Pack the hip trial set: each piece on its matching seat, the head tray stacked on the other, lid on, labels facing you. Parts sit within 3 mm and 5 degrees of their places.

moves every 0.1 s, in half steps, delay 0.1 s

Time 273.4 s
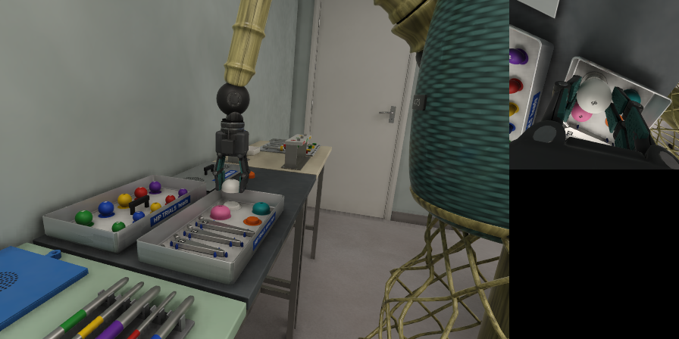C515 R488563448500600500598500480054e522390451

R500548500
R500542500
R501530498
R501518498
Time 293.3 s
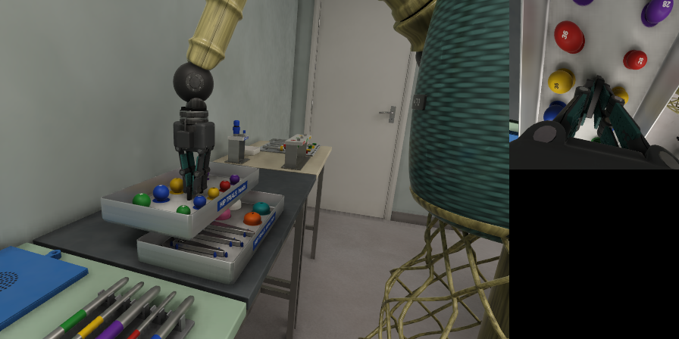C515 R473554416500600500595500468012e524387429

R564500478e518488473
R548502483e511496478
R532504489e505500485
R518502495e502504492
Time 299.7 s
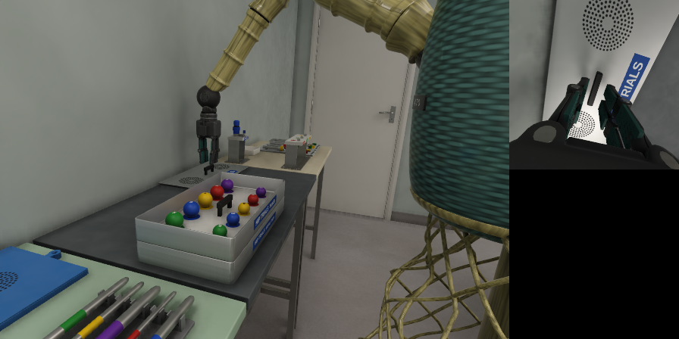C515 R459566529500600500595500468029e529413511

R501528498
R501516498
R498506499
hold
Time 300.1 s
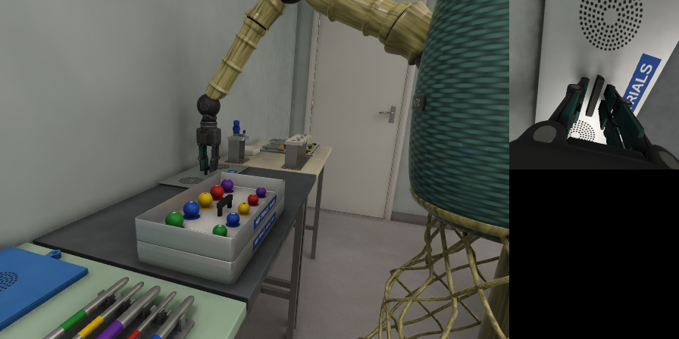C515 R459571529500600500595500468029e527415511

R501500498500502500500
R501498498500502500471
hold
hold
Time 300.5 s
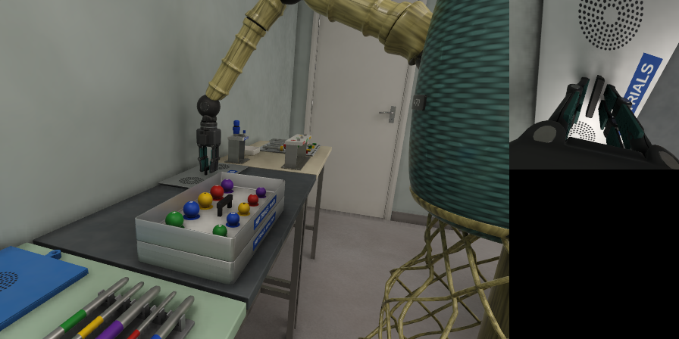C515 R459571529500600500594500467027e527416511

hold
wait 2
R501492498
R503482499e510486503
R503460499e517472502
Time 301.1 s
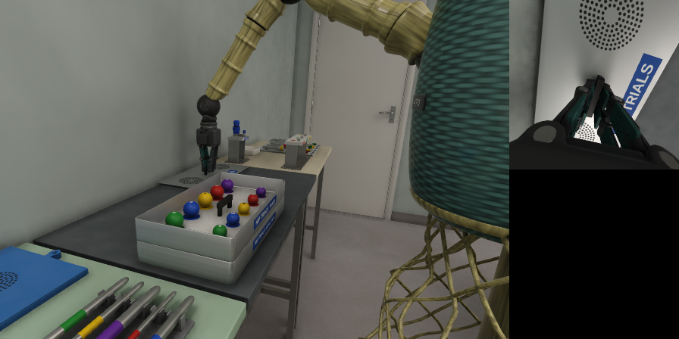C515 R459571529500600500594500467011e527415511

R505436498e526456497
R507408495e536440491
R510398489e542432487
R513404469e538430476
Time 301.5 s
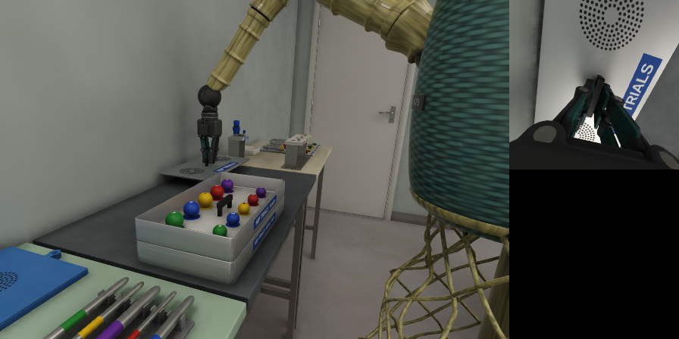C515 R460560529500600500594500467011e532407510

R518424444e526436464
R520452418e511446450
R524476400e498458441
R526490392e491466436
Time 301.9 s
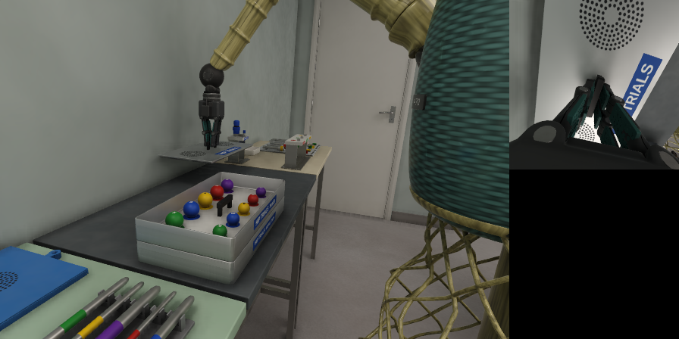C515 R463544518499600500594500467011e538393503

R525494394e489472435
R524494396e489474435
R525494394e489476435
R524494392500498500500e489478430
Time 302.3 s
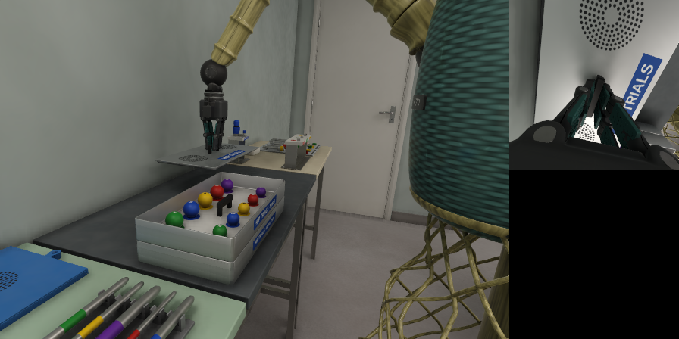C515 R469544493500600500594500467011e535385485

R524496392e490482429
R523494393e493484428
R524494396e494486426
R525494394e496486427
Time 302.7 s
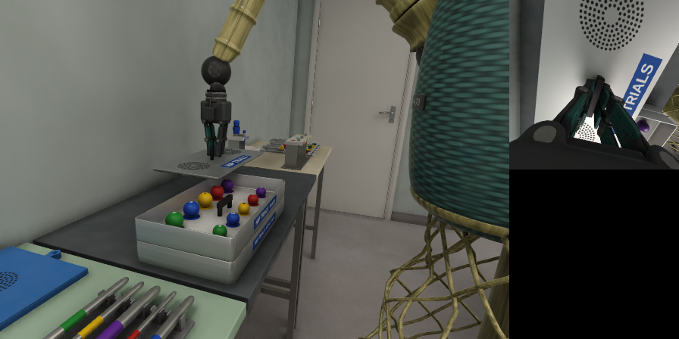C515 R473544473499600500594501467011e534382472

R525496394e496488427
R522494395e498490426
R522494395501498498500e499492424
R523494393
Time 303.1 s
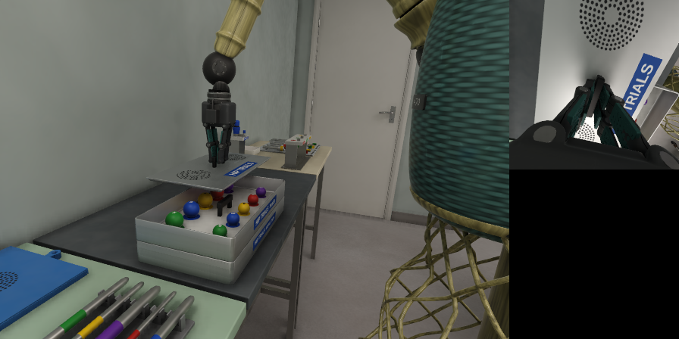C515 R479544447500600500594500467011e533378451

R525496394
R524496400
R520496409
R516500421
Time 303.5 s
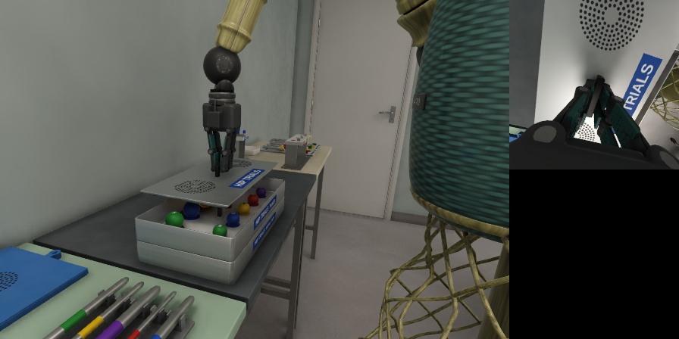C515 R484544425500600501595500467011e534377434

R515502432
R511504450e500506473
R508506466e496508485
R503506484e495508493
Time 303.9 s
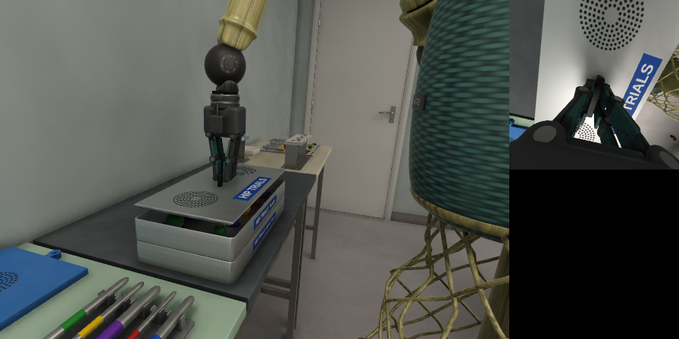C515 R486545413500600501595500468011e534378426

R503504495e495506496
Re500502500
hold
hold
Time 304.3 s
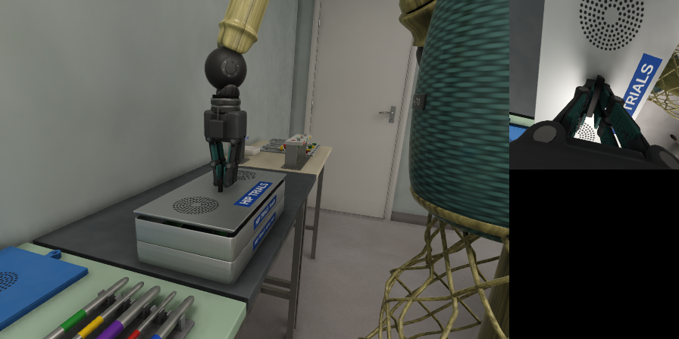C515 R487547411500600500595500468011e533379425

hold
R500496500
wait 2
R500502500499498502500
R500508500
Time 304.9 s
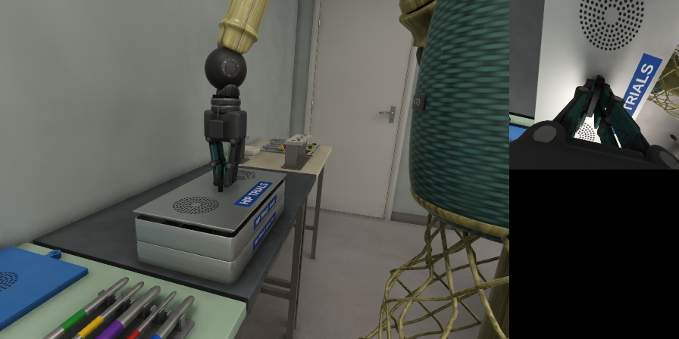C515 R487547411500600500595500468011e533379425

R502510501
R500508500499500502500
R501506498
R503504499
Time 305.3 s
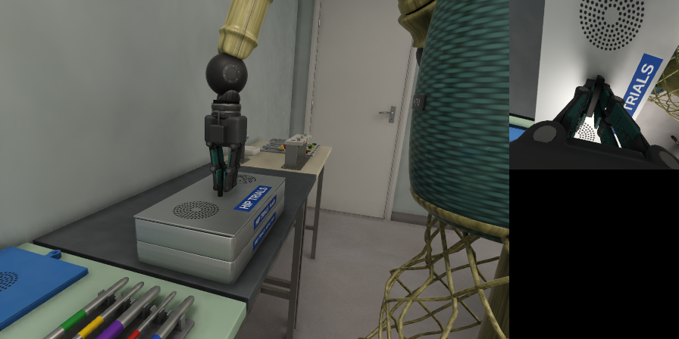C515 R487550411499600500595501469012e531381425

R502502501
hold
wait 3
R500504500500500500514
hold
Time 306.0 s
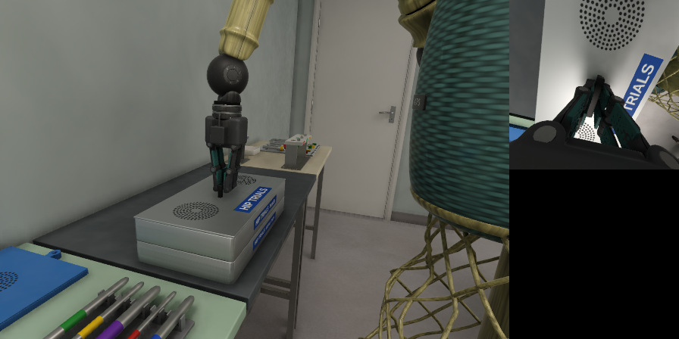C515 R487550411499600499595501469012e531381425

hold
hold
hold
hold
R500494500
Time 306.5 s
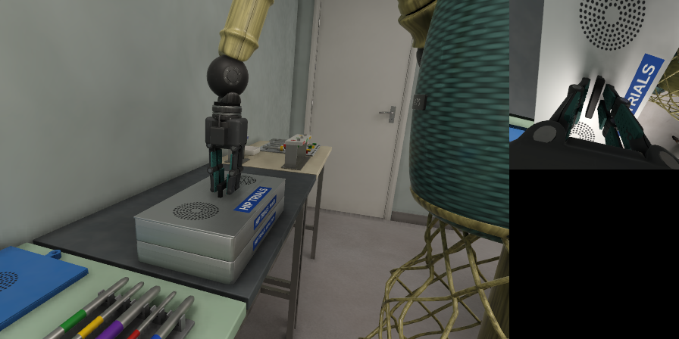C515 R487551411499600499595501469026e531381425

R500484500
R503466499
R503446499500500500534
R505426498
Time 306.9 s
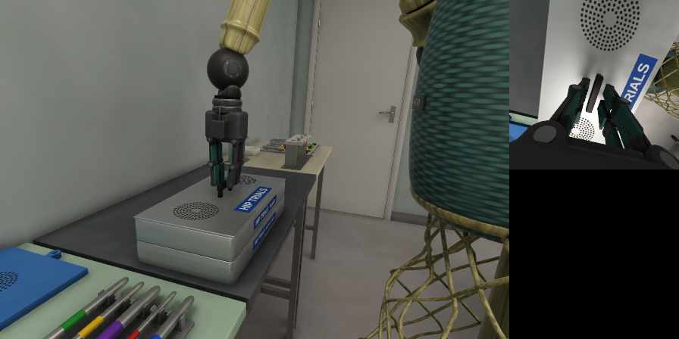C515 R487546411499600499595501469026e533379426

R513416495e564446520
R527416491
R537424489
R537438487
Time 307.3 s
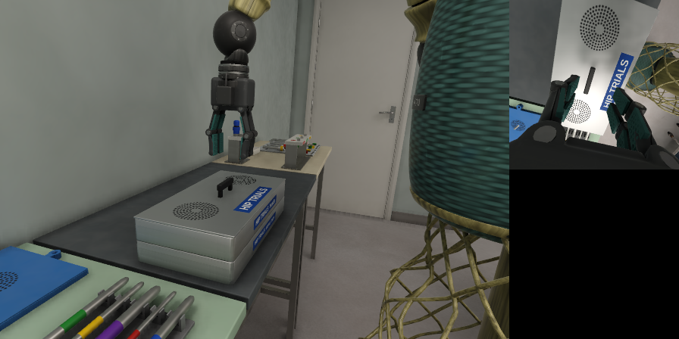C515 R491528410498600499595502469060e547368429

R536454486
R527470491
R519482494
R511490496
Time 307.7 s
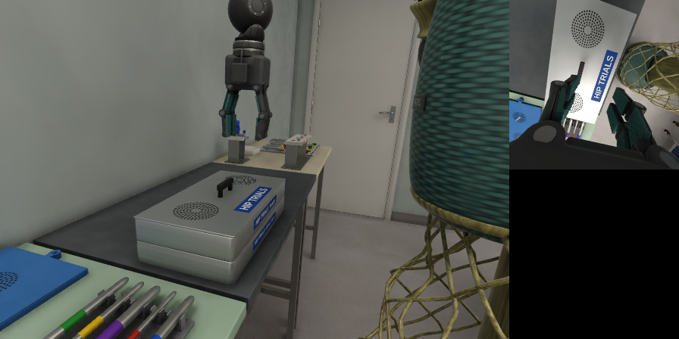C515 R498519407498600499595502469060e559360428

R504494497
R501498498
hold
hold
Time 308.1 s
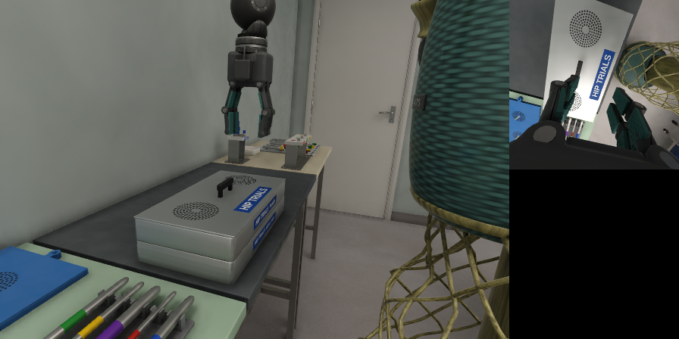C515 R499518407499600499595501468060e561359428

hold
hold
hold
hold
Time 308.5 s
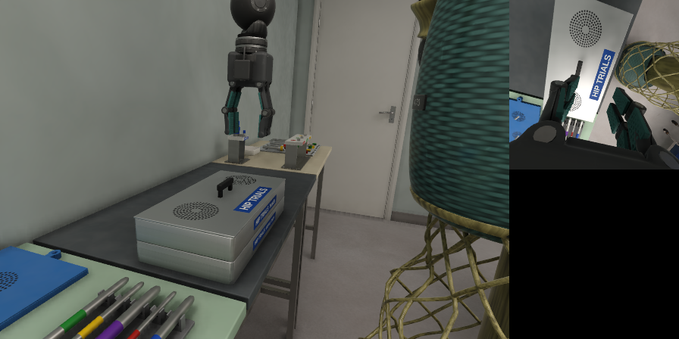C515 R499518407499600499595501468060e561359428

hold
hold
hold
hold
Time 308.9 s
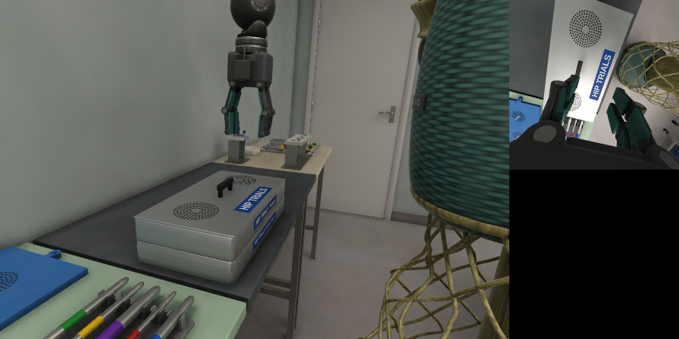C515 R499518407499600499595501468060e561359428

done
